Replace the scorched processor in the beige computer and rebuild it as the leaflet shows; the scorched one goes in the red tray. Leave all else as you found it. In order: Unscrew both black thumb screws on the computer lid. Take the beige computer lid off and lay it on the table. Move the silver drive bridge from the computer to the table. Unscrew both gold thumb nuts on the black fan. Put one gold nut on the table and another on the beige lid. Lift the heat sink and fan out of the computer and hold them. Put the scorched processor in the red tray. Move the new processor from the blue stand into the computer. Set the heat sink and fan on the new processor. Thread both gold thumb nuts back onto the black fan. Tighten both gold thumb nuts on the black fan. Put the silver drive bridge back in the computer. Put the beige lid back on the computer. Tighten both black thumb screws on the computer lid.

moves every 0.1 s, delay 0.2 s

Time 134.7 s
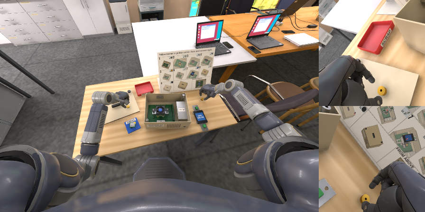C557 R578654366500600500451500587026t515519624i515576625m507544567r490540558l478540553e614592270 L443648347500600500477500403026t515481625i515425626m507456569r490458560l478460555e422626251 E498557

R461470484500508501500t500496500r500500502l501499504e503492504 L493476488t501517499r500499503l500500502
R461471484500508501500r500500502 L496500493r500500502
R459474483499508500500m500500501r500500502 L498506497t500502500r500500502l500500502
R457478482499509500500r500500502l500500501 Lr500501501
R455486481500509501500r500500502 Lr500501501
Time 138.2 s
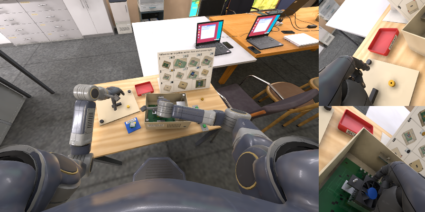C557 R503653335500600500497500600046t515505624i515588625m506544574r490540566l479539559e582604294 L439635341500600500477500403071t515512623i515395624m506456574r490460566l479461559e420625252 E498557

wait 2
R501500500t500508500i500492500
R501501501t500512500i500488500
Rt500511500i500489500
Rt500503500i500497500
R500500499t500513499i501488499m500500498r500501498l500500498
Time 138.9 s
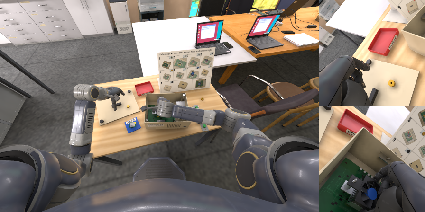C557 R503653335500600500497500600035t515512625i515580626m506544574r490540566l479539559e582604294 L439635341500600500477500403071t515512623i516395624m506456574r490460566l479461559e420625252 E498557

Rt502524496i503477496m500500497r500500497l501500497
Rt502528494i503473494m500500497
Rt502531493i503470492m500500497r500500497l501501497
Rt502530493m500500497r500500497
Rm500500497l501501498
Rm500500497r500500497l500500498
hold
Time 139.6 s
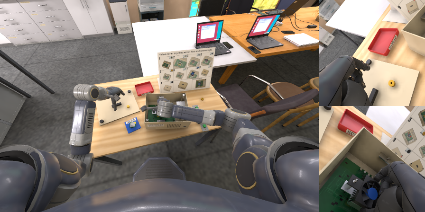C557 R503653335500600500497500600033t515514624i515579625m506544568r490540560l479540555e582604294 L439635341500600500477500403071t515512623i516395624m506456574r490460566l479461559e420625252 E498557

R501499499i504471493m500500497r500501497l500500498 Lt500495501i499502500
R501492499 Lt500485501i499510501
R501482499m500500497l500501498 Lt500484500i499512501
R500475499m500501498r499501499e500491508 Lt500487496i500510500
R500472499e499489510 Lt500490490i500510492
R500470499e499489510 Lt501489485i501511486
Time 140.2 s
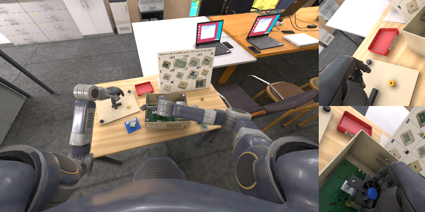C557 R503648335500600500497500600033t515514624i516579625m506544564r491541557l479540552e582602295 L439635341500600500477500403051t515498624i515407626m506456574r490460566l479461559e420625252 E498557

R501467499t503530493m500501499r500501499l500501499e498488510 Lt501492490i501509489
R509466501500499500500e506487506 Lt500497500i501504497m500500499r500500499l500499499
R521467502500498500500e518487499 L501499498t500499497i500502495m500500501r500500501l500499500
R535476503500497500500e532490488 L509499497500499501500t498500496i500502494
R546489505500495500500e542494475 L521498497501498502500t500499495i500501494m500500501r500500501
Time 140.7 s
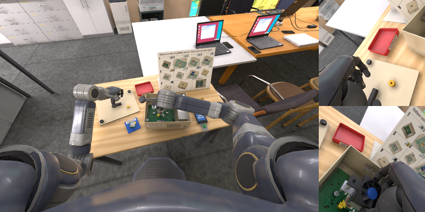C557 R506631336500600500496500600034t515514624i516579625m506545563r490542556l478542551e585596299 L439635341500600500477500403032t516486613i516420615m506456573r490460565l479461559e420625252 E498557

R551497506500494500500e545497466 L535497496501496504500t500500498
R552497506500494500500e542496462 L545497495500495505500
R551497505500494500500e537494460 L549496494500494505500
R550498505500495500500e533492459 L550496495501494505500
R550498506500495500500e528491460 L550497495501494505500
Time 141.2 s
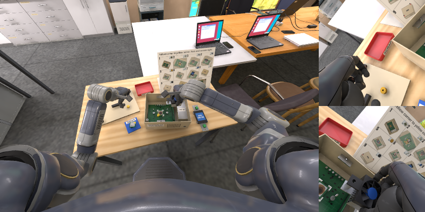C557 R534626340500600500485500599034t515514624i516579625m506546563r490542556l478542550e608593280 L458633339493600500485499401031t516485608i516422608m506456575r490460566l479461559e423625258 E498557

R550497506500494500500e523490462 L550498494501494505500
R550496506500494500500e518490466 L550499494501494505500
R549496506500495500500e514490470 L550499494500494505500
R540497504500496500500e510492478 L549503494500494505500
R529498503500497500500e506494486 L548508494501494505500
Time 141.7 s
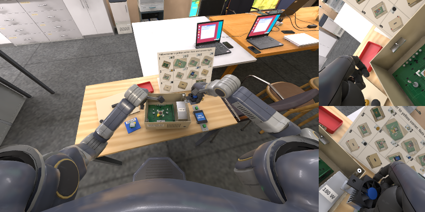C557 R559625343500600500475500597034t515514624i516579625m506546563r490542556l478542550e620587260 L483632337484599500495499400031t516485608i516421608m506456575r490460566l479461559e433619277 E498557

R516498501500498499500 L536522496501496503500
L520537497
L507545497
L501544498
R499499499 L499536499
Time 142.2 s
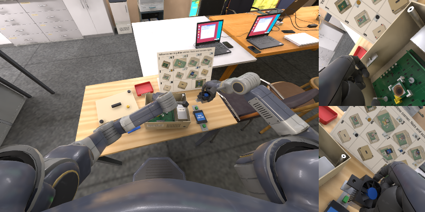C557 R570625345500600500472500596034t515514624i516579625m506546563r490542556l478542550e621586256 L501645335477597499503500400031t516485608i516421608m506456575r490460566l479461559e443619280 E498557

L500526499e497504493
L499520499
L499517499
L499510499
L499503499
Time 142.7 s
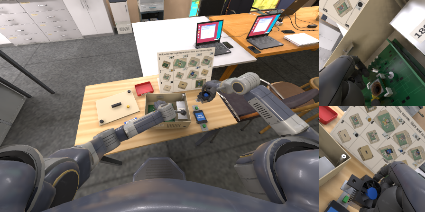C557 R570625345500600500472500596034t515514624i516579625m506546563r490542556l478542550e621586256 L502662335478598499502500400031t516485608i516421608m506456575r490460566l479461559e442622275 E498557

L499500499
Rt504530493r500501500
hold
hold
hold
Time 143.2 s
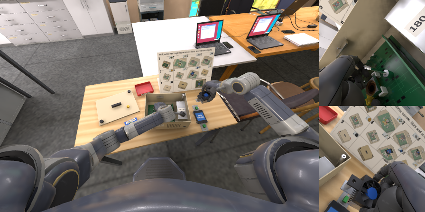C557 R570625345500600500472500596034t516514624i516579625m506546563r490543556l478542550e621586256 L502664335478598499502500400031t516485608i516421608m506456575r490460566l479461559e442622275 E498557

R498499499 L498499499
hold
hold
hold
L500500499t501495499i501506500
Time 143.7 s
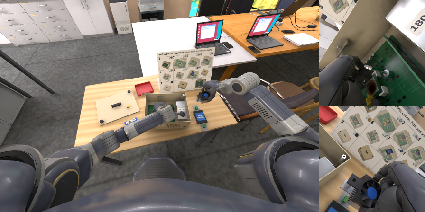C557 R570625345500600500472500596034t517514624i516579625m506546563r490543556l478542550e621586256 L501663335478598499502500400031t516485608i516421608m506456575r490460566l479461559e442622275 E498557

L500501499t501491499
Lt500498500i500502499m500500498r500500498l500500499
Lt500498499i500503499m500500499r500499500l500501500
L499500499t500499500i500505500
Rt501530493 Lt501497499i501505500m500500501r500500501
Lt500499500i500500501
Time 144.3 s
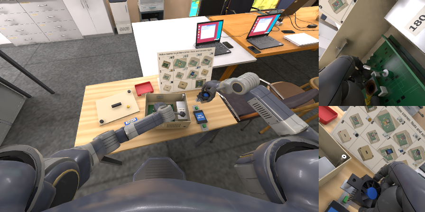C557 R570625345500600500472500596034t517514624i516579625m506546563r490543556l478542550e621586256 L502664335478598499502500400023t516480607i517427607m506456573r490460566l478461559e442622275 E498557

Lt500500499i500501499r500500499
Lt500498499i501503498m500500497r500500497l501499498
Ll501499497
Lt500496499i500504499m500500497r500500497
Lm500500497r500500497l500500498
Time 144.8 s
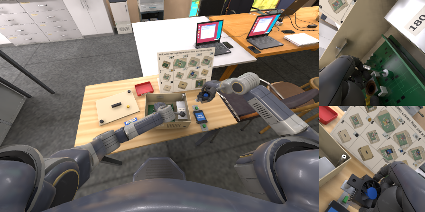C557 R570625345500600500472500596034t516514624i516579625m506546563r490543556l478542550e621586256 L502664335478598499502500400021t516478606i517429607m506456571r490460564l479461557e442622275 E498557

Lt500497500m500500497r500500497l500500498
Lm500500497r500500497l500500498
Li501505499m500500497r500500497l500499498
hold
Lm500500497r500499498l500499498
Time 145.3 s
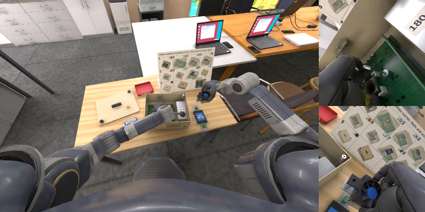C557 R570625345500600500472500596034t516514624i516579625m506546563r490543556l478542550e621586256 L502664335478598499502500400020t516478606i517429607m506456568r490460560l479460554e442622275 E498557

L499498499
L499487499
L499473499m500499499r499499499
L500459499
L499451501e503487521
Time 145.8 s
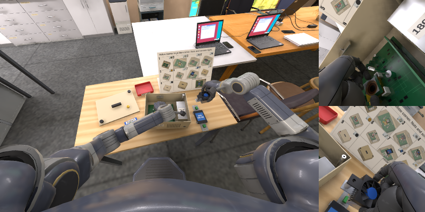C557 R570625345500600500472500596034t516514624i516579625m506546563r490543556l478542550e621586256 L502658335478598499502500400020t517478607i517430608m506456565r490459558l478459552e443622276 E498557

L494452509e501484524
L488458519e499484522
R498498499 L481474532500500498500e493487515
L476490541500500497500e488490510
L473498545500500497500e488490509
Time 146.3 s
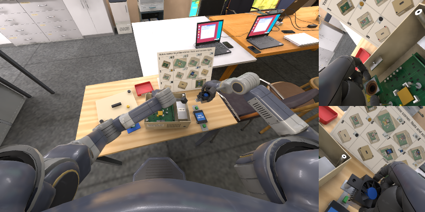C557 R570625345500600500472500596034t516514624i516579625m506546563r490543556l478542550e621586256 L497636344479598500502500400021t517478607i517430608m506455564r490458557l478459552e442614286 E498557

L473500546e489490509
L473504546501500497500e491490509
L474510544501500497500e492491508
L475519541501500497500
L477527539501500497500
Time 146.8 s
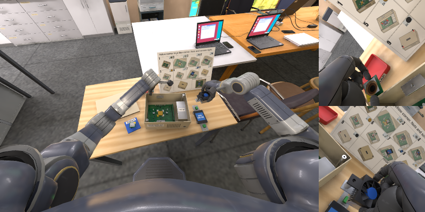C557 R570625345500600500472500596034t516514624i516579625m506546563r490543556l478542550e621586256 L483638369484599499502499400021t517478607i517430608m506455564r490458557l478459552e436609291 E498557

L478531538501500497500
L479531536501500497500
L482530529501500498500
L487529521501500498500
L492526512
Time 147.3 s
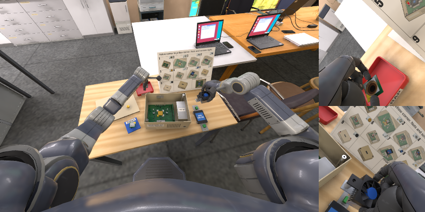C557 R570625344500600500472500596034t516514624i516579625m506546563r490543556l478542550e622586256 L472654389489599499502499400021t517478607i517430608m506455564r490458557l478459552e438604295 E498557

L496524505
Rt500530493 L498523501
L500520499
L500511498
hold
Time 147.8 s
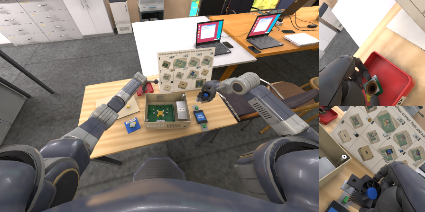C557 R570625344500600500472500596034t515514624i516579625m506546563r490543556l478542550e621586256 L469667394490599499502499400021t517478607i517430608m506455564r490458557l478459552e442604297 E498557

hold
L499499499t500498499i500503499
Lt500499500i500501500
Rt503530494 Lt500501500i500499500
L499497499t500503500i500498500
L499486498t499504500i500496500
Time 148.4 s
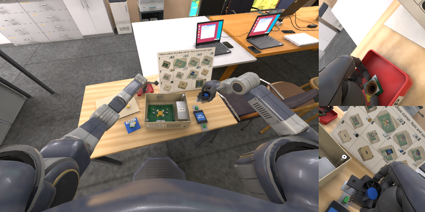C557 R570625344500600500472500596033t514514624i516579625m506546563r490543556l478542550e621586256 L469668394490599499502500400021t517478607i517429608m506455564r490458557l478459552e442604297 E498557

L498475497500501500500t499505500i500495500
L496472493500506500500t499505501i499494500m500501504r500500503l500501503e483500497
L494476487500512500500m500501507r500500504l500501504
L492485483501516501500m500501507r500501503l500501503
Rt504530493 L492492482501518501500m500500506r500500502
